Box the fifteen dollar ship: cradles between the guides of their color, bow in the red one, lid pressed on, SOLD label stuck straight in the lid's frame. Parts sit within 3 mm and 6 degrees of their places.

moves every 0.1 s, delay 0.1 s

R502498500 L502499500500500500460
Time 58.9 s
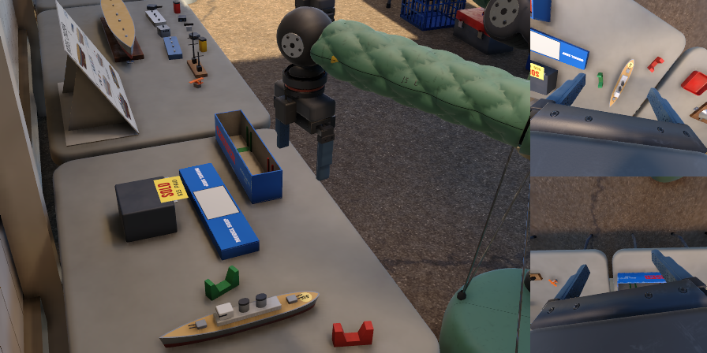C534 R527647635500600500551500414110e606566732 L512637474500600500551500414110e624599416

L503502497500501500460
L506508492500503500460
L511518484500505500500
L515528476500508500500
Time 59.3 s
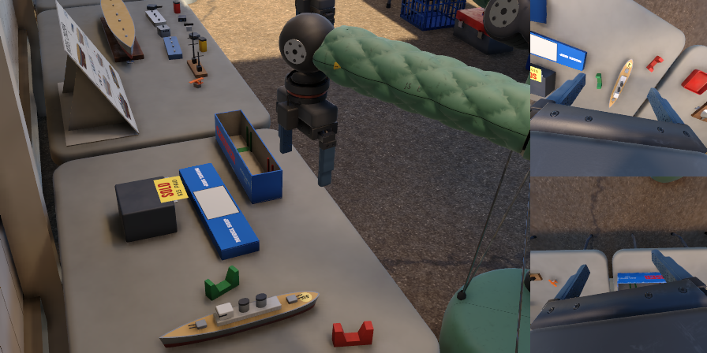C534 R527647635500600500551500414110e606566732 L514642470500600500547500412106e626601413

L519537469500511500460e519524480
L522542465501512500462e523525478
R501499500 L523544464501513500500e524525479
L523544464500513500500
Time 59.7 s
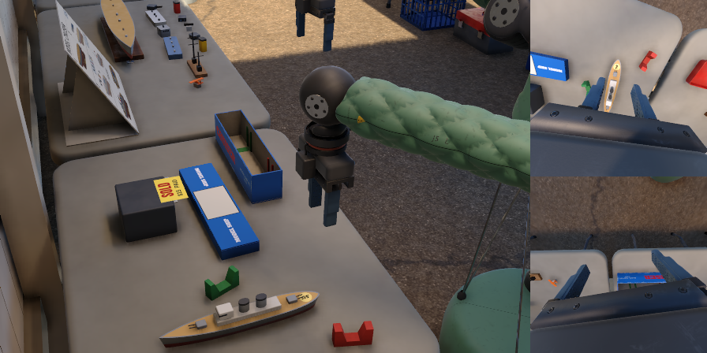C534 R528647635500600500551500414110e606567732 L522660456500600500531500405047e637611403

L523545464500513500500
L522545465500512500500
L519541470500511500500e519521488
L514534478500508500500
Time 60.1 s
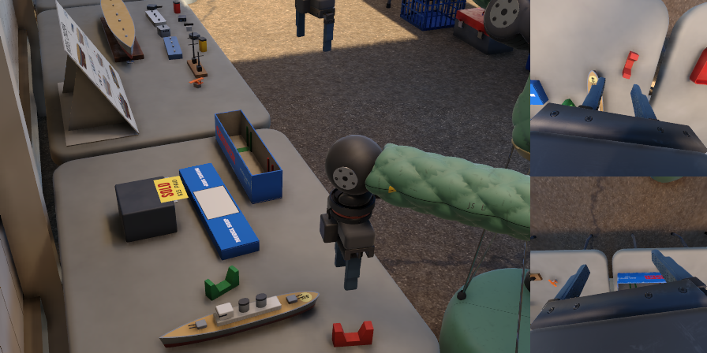C534 R527647635500600500551500414110e606567732 L531680441500600500513500401047e649621395

L509526487500505500500
L505517493
L502507498
L501501500
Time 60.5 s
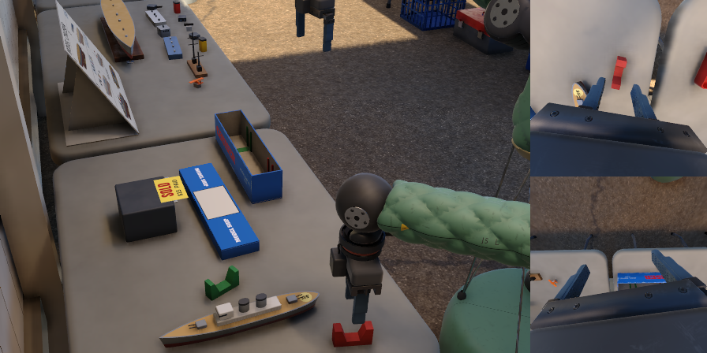C534 R527647635500600500551500414110e606567732 L533688437500600501508500400047e652626394

hold
hold
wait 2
L502497500
hold
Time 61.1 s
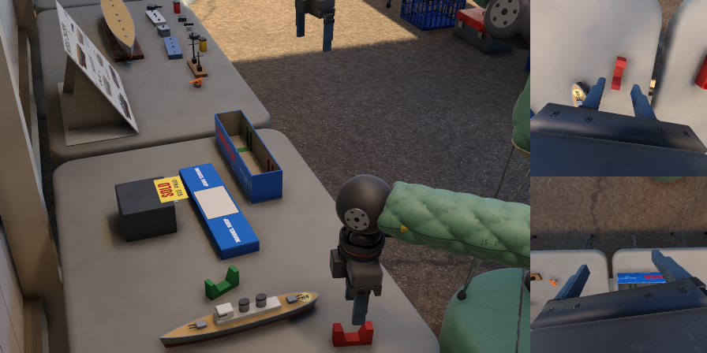C534 R527647635500600500551500414110e606567732 L533688437500600500508500400047e652626394

hold
hold
L501511500
L501524500
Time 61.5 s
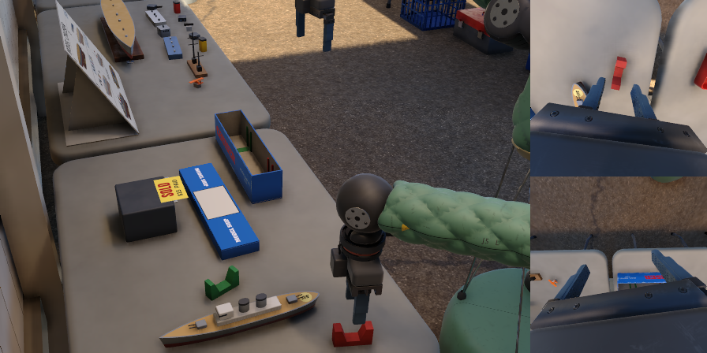C534 R527647635500600500551500414110e606567732 L533690438500600500508500400047e652626394

L501535500e493516504
L501537500
L502529500
L502517500
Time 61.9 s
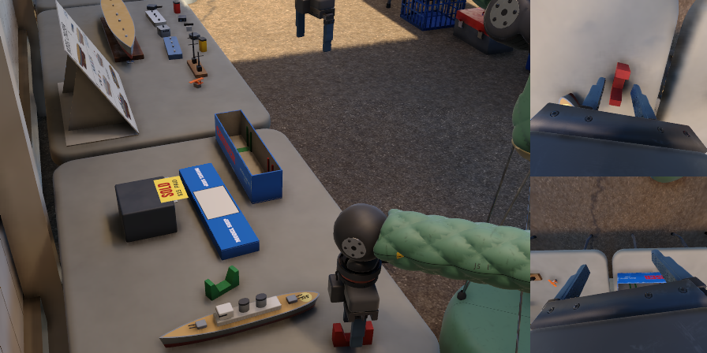C534 R527647635500600500551500414110e606567732 L533705438501600501508500400047e651633394

L501506500
hold
hold
L501498500499500500470
hold
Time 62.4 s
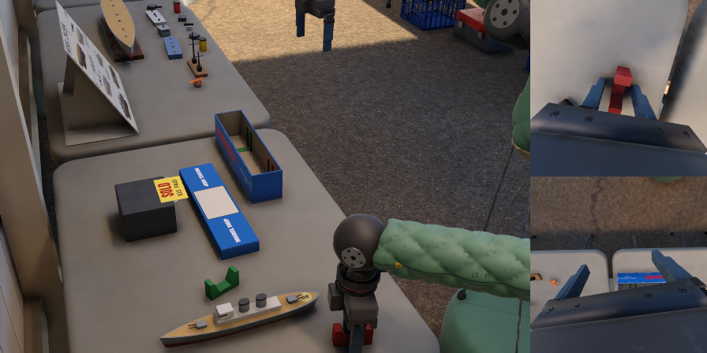C534 R527647635500600500551500414110e606567732 L533707438500600500508500400047e651634394

hold
hold
hold
L501499499500500501495
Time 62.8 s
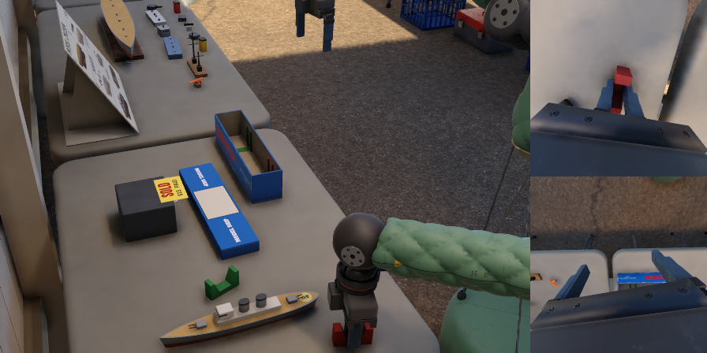C534 R527647635500600500551500414110e606567732 L533707438501600499508499400019e651634395

hold
hold
hold
hold
L501492500
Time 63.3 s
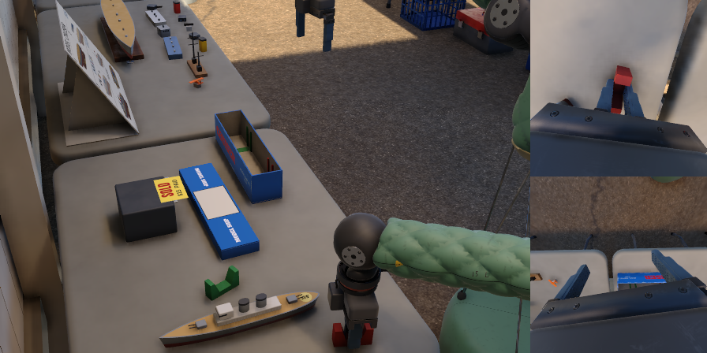C534 R527647635500600500551500414110e606567732 L533707438500600499508499400019e651634394

L501483501
L500471503
L499465507501500499500e491484504
L496466518501499499500e484484508
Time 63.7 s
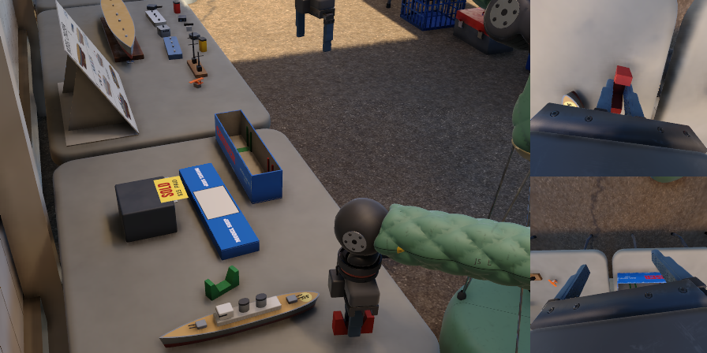C534 R527647635500600500551500414110e606567732 L533696439500600500508500400019e651629394

L491471530500498499500
L487481542500498498500
L483488551500498498500
L483493554500497498500e460499527
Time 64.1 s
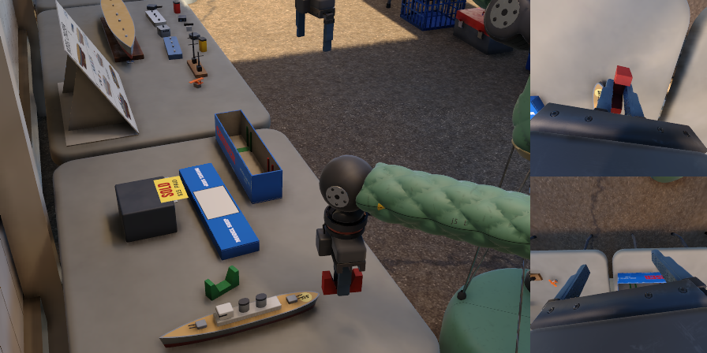C534 R527647635500600500551500414110e606567732 L527687457503600500511500401019e639625401

L483494555501497499500e460499529
L483493556501497499500e460500531
L484494555500497499500e461502533
L483493554500497499500e462501535
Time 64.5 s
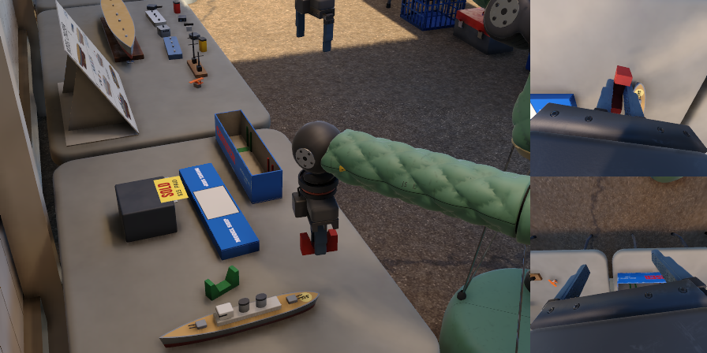C534 R527647635500600500551500414110e605566732 L519685481505600500516500401019e623624413

L482493555501497499500e462501538
L482493556501497499500e461503541
L483494556501497498500e463503542
L483494556501496498500e465502544
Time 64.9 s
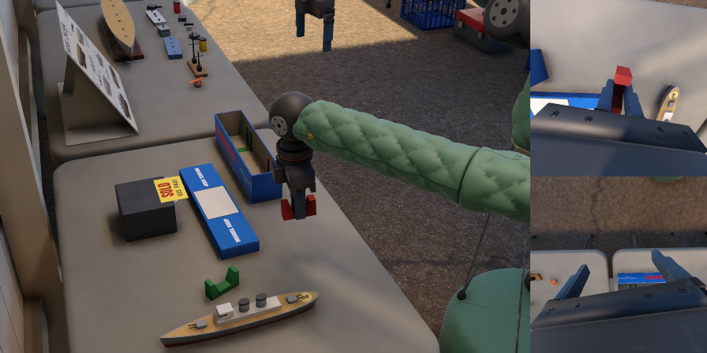C534 R527647635500600500551500414110e605566732 L511683505508600502521500402019e608623429

L483493555501496499500e465501548
L483493555500497499500e468502549
L483493554500497499500e470503550
Re492501499 L483493555501497499500e472502553
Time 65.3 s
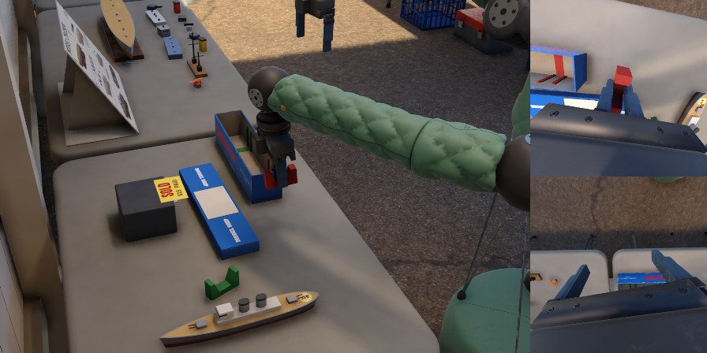C534 R527647635500600500551500414110e605566732 L502681530511599503526500403019e595623449

L483493554501497499500e474503554
Re493508499 L484496553501497499500e476504556
L485497548e479504554
L489501539501498500500e483506546
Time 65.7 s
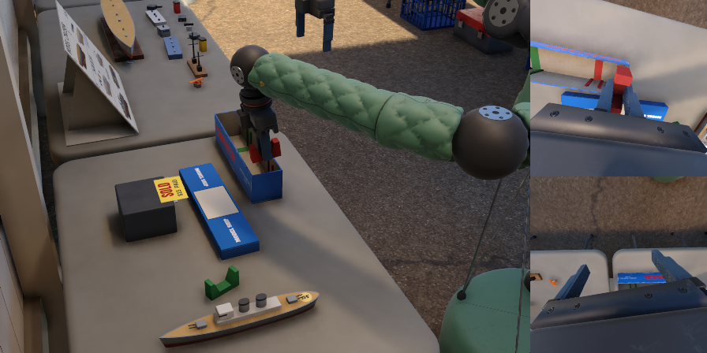C534 R527647635500600500551500414110e605566731 L494680553513599504530500405019e586623470

L493504526500498500500
L497507513
L500507505
L501502501501500500500
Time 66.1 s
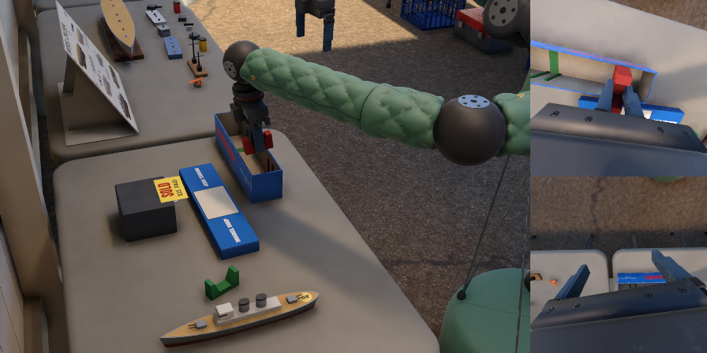C534 R527647635500600500551500414110e605565731 L492683561513599504532500405019e583625477

hold
hold
hold
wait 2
L502498498
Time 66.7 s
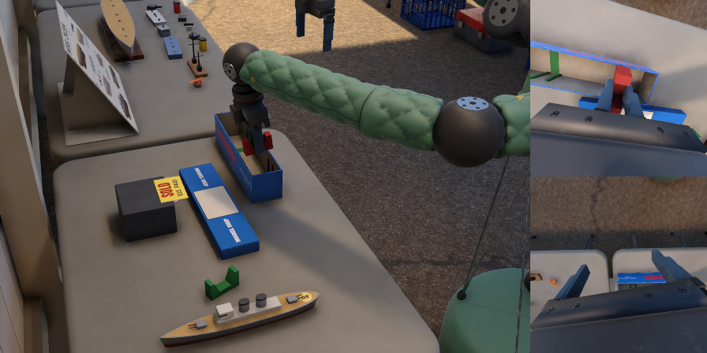C534 R527647635500600500551500414110e605565731 L492683561513599505531501405019e583625478

hold
hold
hold
L500501499499500500500
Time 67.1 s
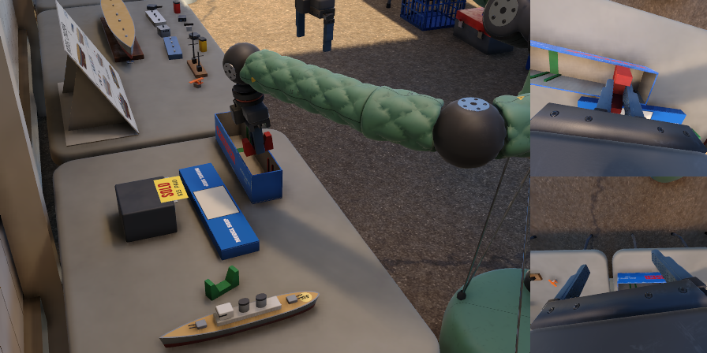C534 R527647635500600500551500414110e605566731 L492683560513599505532501405019e583625477

L500503498499499500500
L500506498
L501507498
L501505499
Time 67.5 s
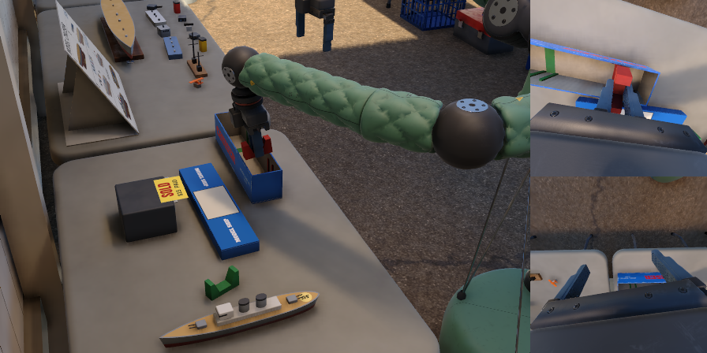C534 R527647635500600500551500414110e605566731 L492686560513599504532500405019e583626478

L500502499
L499500499
L499500499
L501502499498500503500
